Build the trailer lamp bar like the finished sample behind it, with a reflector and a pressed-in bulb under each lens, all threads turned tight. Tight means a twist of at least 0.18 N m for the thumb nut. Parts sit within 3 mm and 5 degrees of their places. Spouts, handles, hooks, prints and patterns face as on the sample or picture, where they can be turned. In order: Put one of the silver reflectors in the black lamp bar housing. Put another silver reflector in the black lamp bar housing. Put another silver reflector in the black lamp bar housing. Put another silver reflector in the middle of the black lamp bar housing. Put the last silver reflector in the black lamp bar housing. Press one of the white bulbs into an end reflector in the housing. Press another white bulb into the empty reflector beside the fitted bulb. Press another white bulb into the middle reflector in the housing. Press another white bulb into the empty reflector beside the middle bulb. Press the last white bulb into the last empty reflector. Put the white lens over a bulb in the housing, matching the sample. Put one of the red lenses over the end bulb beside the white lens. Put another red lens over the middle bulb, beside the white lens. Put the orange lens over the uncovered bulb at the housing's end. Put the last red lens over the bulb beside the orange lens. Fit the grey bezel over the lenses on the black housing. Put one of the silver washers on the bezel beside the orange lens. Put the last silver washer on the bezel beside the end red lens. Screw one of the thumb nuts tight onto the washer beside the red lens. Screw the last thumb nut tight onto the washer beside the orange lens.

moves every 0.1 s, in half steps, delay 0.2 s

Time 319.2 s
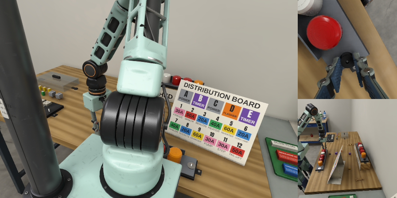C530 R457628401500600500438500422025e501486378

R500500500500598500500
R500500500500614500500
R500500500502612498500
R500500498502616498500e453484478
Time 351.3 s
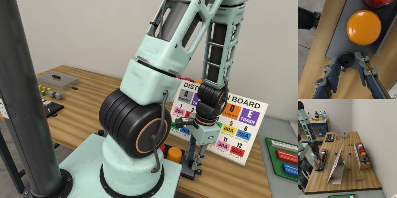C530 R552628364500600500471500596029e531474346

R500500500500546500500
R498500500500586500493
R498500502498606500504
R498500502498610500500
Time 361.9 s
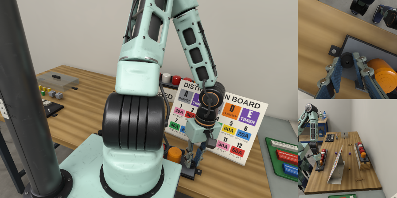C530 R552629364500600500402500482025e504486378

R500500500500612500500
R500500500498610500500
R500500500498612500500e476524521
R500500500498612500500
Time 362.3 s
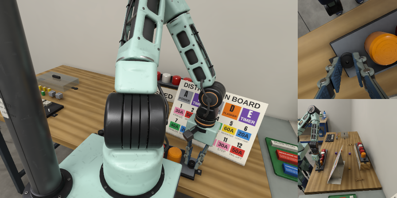C530 R552629364500600500422500562025e500490383

R500500500498610500500
R500500500498602500510e481522517
R500500500498564500508
R500500500498524500500
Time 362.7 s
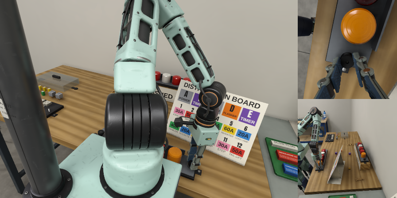C530 R552629364500600500485500599025e496495387

R500500498500504500500
hold
hold
hold
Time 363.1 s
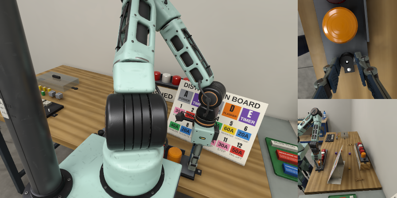C530 R552629364500600500525500597033e494497389

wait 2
R500500500500454500500
R500500502500406500500e510484487
R500500502500390500500
R498500500500390500500e515480484
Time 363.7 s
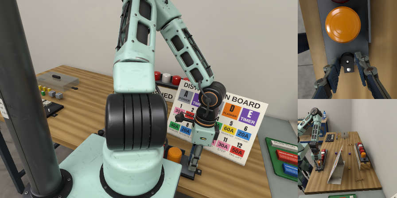C530 R552629363500600500520500598033e495496388

R500500500502388500500
R500500500502388500500
R500500500500388500500e518480479
R500500500500390500500
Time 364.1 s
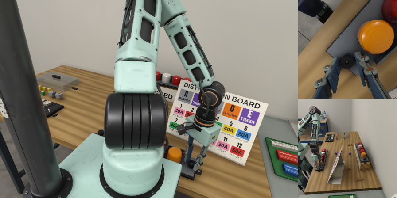C530 R551629364500600500433500574033e499491384

R500500500502390500500
R500500500502388500500e522480475
R500500500500390500500
R498500500500390500500
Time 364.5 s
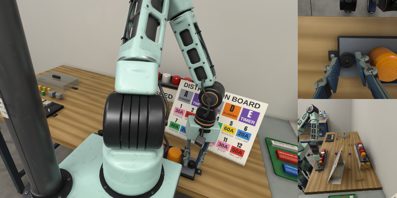C530 R552629364500600500400500498033e504486379

R500500500500390500500
R500500498500390500500
R500500500502390502500
R500500500502388502500e526486474
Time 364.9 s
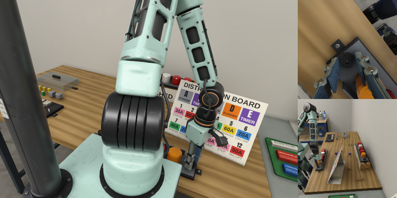C530 R551629364500600500428500431033e509482373

R502500500500390500500
R500500500500390500500
R500498500502388500500
R500500500502390500500
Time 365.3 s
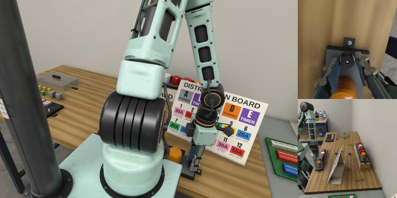C530 R551629364500600500514500401033e514479367

R500500500500390500500
R500500500500390500500
R500500500500388500500
R500500500500388502500e519496481
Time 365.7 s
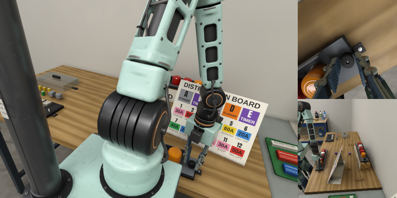C530 R552629364500600500583500445033e521477360

R500500500500390502500
R500500500502390502500
R500500498502390500500
R500500500502392500500
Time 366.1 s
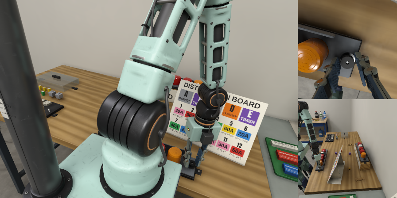C530 R552629364500600499596500526033e525475355

R498500500500392500500e512498486
R500500500500388500500
R500500500502392502500
R502500500502396502500
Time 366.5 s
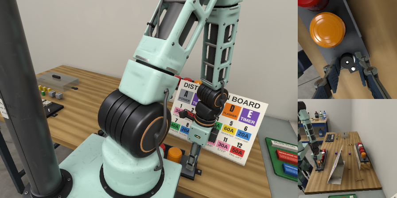C530 R552629364500600500543500590033e529475350

R500500500500436500500
R498500500500478500487
R498500500500496500500
hold
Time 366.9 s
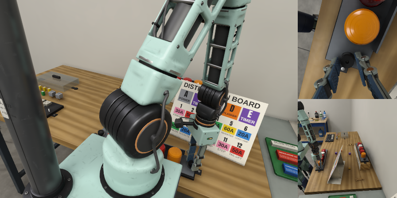C530 R552629364500600500475500597033e533475346

hold
hold
R500500500500500500492
hold
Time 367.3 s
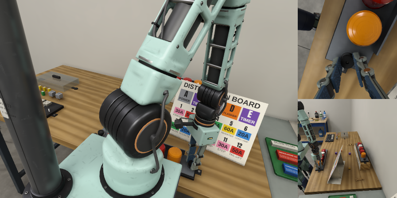C530 R552629364500600500473500596025e533475346

hold
R500500500500548500504
R500500500500596500500e480500521
R500500500498608500500
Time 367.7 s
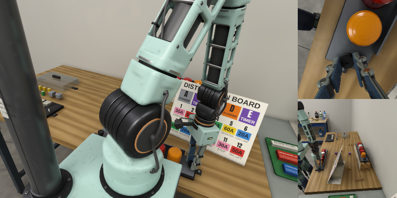C530 R552629364500600500473500596025e533475346

R500500500498610498500
R500500500498614498500
R500500500498610500500
R500500500498610500500
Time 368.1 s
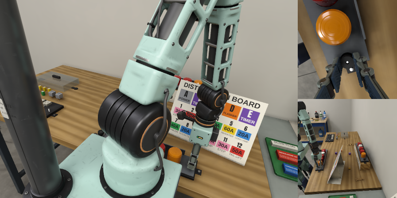C530 R552629364500600500549500587025e529475351

R500500500498606500500
R500500500500578500500
R500500500500550500500
R500500500500538500500
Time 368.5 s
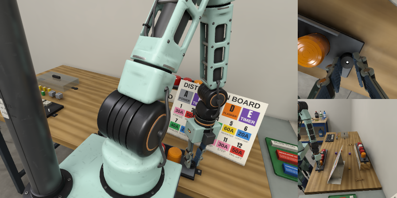C530 R552629364500600500598500521025e525475355

R500500500500536500500
R500500500500536500500
R498500500500542500500
R498500500498568500500e480506525
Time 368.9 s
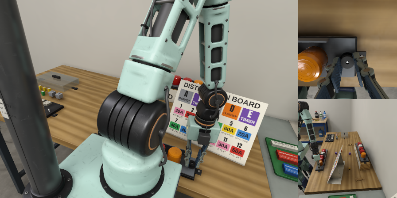C530 R552629364500600500599500487025e524476357

R498500500498596500500
R498500500498610500500
R498500500498610500500
R498500500498612500500e468514535
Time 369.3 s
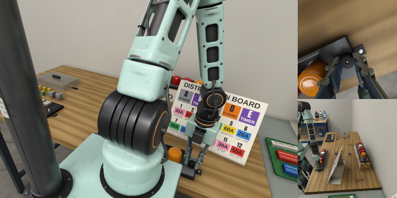C530 R552629364500600500579500439025e520477361

R498500500498610500500
R498500500498610500500
R498500502498612500500
R498500502498614500500e466520537
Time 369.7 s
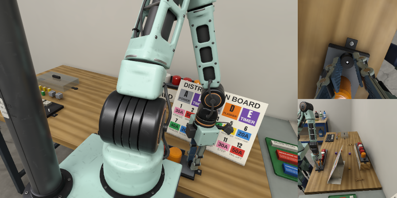C530 R552629364500600500507500400025e515479367

R498500502498610500500
R498500502498610500500
R498500502498612500500e469524529
R500500502500612500500
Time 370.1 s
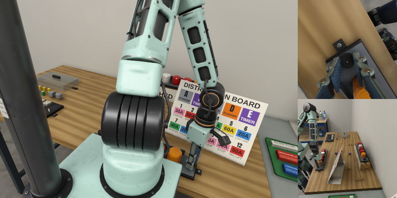C530 R552629364500600500429500430025e508483374

R500500502500608500500
R500500502500578500500e482518521
R500500502500552500500
R500500502500538500500
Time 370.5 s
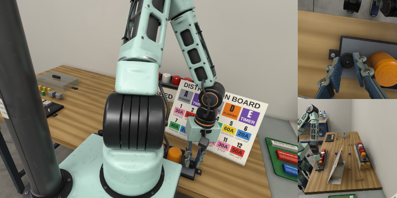C530 R552629363500600500400500506025e503487380

R500500502500536500500
R500500502500536500500
R500500502500542500500
R500500502500568500500e486516514
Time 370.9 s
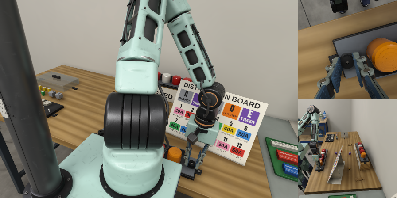C530 R552629363500600500407500537025e501490382

R500500502500588500500
R500500502500562500500
hold
hold
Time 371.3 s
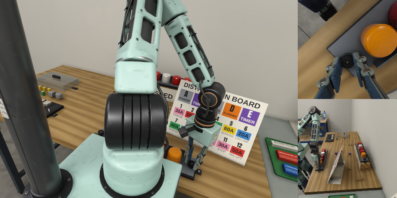C530 R551629363500600500439500579025e498492385

hold
R500500500500524500490
R500500500500546500500
R500500500500546500500e490514511
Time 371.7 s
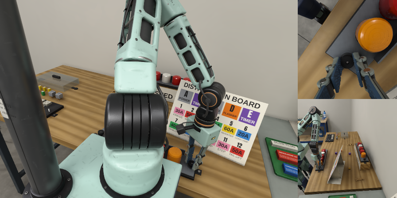C530 R551629363500600500447500585025e498493385

R500500500500540502500
R500500500498524502500
hold
R500500500500500500500
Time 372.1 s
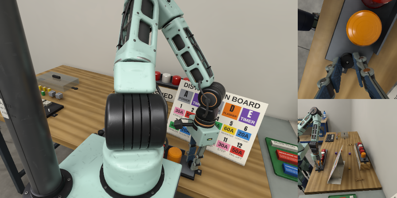C530 R551629363500600500474500597025e496495387

hold
hold
R500500500500524500500
R500500500500548500500
R500500500498548500500
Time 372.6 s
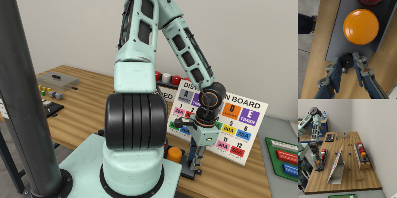C530 R551629364500600500480500598025e496495388

R500500500498538500500
R500500500498522500500
hold
hold
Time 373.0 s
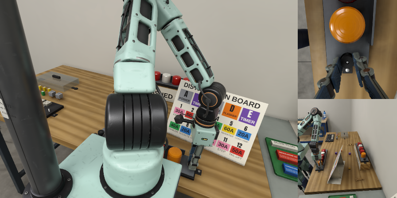C530 R551629364500600500514500599025e495496389

R500500500500512500500
R500500500500524500500
R500500500498524500500
R500500500498520500500
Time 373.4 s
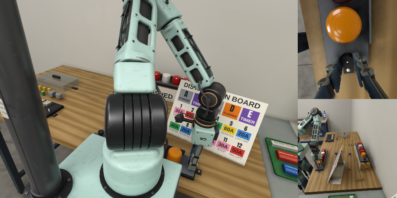C530 R551629364500600500520500598025e495497389

hold
R500500500500504500500
hold
hold
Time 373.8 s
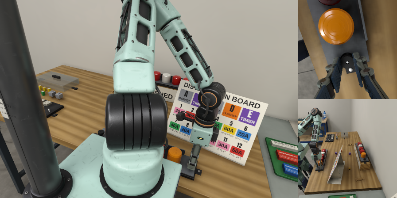C530 R551629364500600500534500594025e494497389

R500500500500500500510
R500500500500500500508
hold
hold
hold
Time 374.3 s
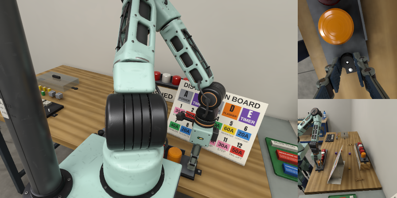C530 R551629364500600500534500594032e494497389

hold
R500500500500454500500e502498498
R500500500500408500500
R500500500500392500500
R500498500500392500500
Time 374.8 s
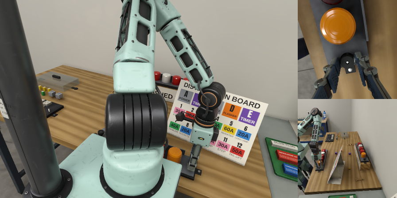C530 R551629364500600500521500598033e494497389

R500498500500390500500e515482484
R500500500500398500500
R500500500500438500500
R500500500502476500487
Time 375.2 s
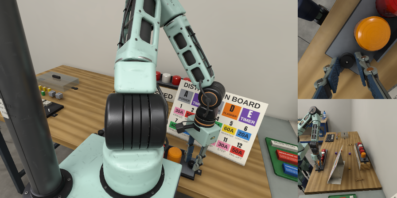C530 R551629364500600500442500581033e498493385

R500500500500494500500
hold
R500500500500500500500
hold
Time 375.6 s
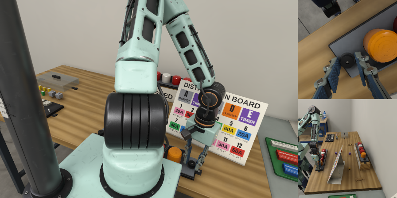C530 R551629364500600500421500561033e499491384

hold
hold
hold
hold
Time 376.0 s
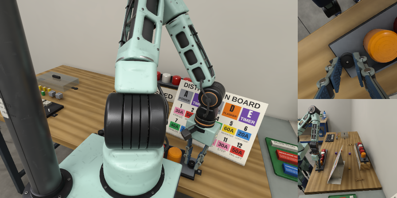C530 R552629364500600500421500561025e499491384

R500500500500538500493
R500500500500572500504e486516514
R500500500500552500500
R500500500500470500500
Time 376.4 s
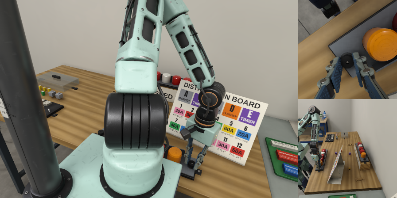C530 R552629364500600500428500570024e499491384

hold
hold
hold
hold
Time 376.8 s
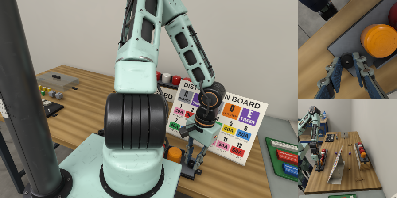C530 R552629364500600500430500572024e499492385

R500500500500512500492
R500500500500526500500
R500500500500530500500
R500500500500526500500
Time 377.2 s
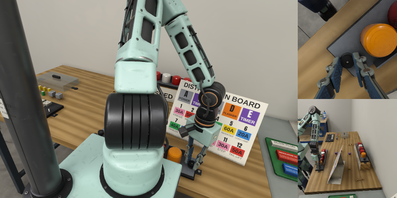C530 R552629364500600500434500575024e499492385

R500500500500516500500
hold
hold
R500500500500502500510
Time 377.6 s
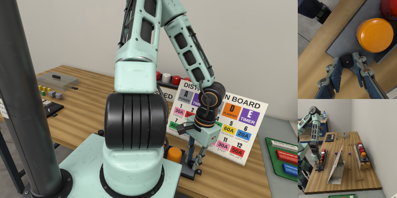C530 R552629364500600500445500583024e498492385

hold
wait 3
R500500500500502500500
hold
hold
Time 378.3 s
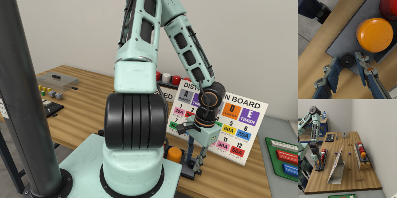C530 R552629364500600500445500584033e498493385

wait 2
R500484500
R500464500
R498438500
R500420500e445460455
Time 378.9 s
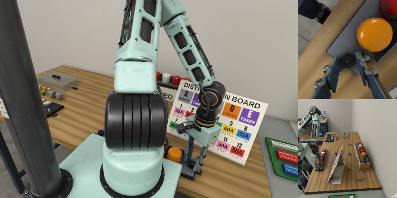C530 R552629363500600500446500584034e497492384

R502412502e438468456
R505418509500500502536
R512438516
R519462521498500500500
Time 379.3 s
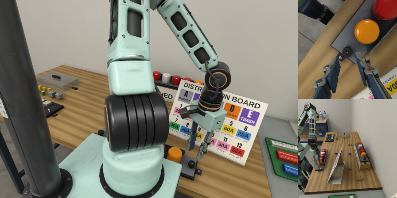C530 R552611364501600501446500584034e486483375

R521482524
R517496521
R510502512
hold
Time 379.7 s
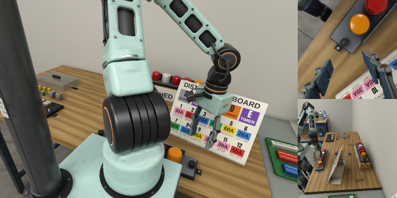C530 R555601368500600500446500584071e481483373

hold
hold
hold
hold
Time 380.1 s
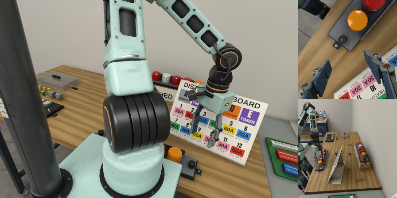C530 R556602369500600500446500584070e482484374

hold
hold
hold
hold
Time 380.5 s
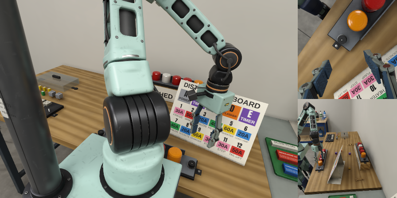C530 R556602369500600500446500584070e482483374

hold
hold
hold
hold
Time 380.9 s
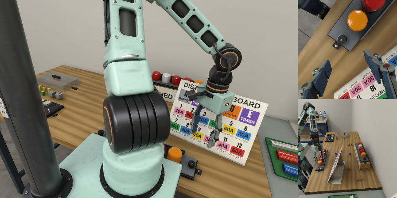C530 R556602369500600500446500584070e482483374

done
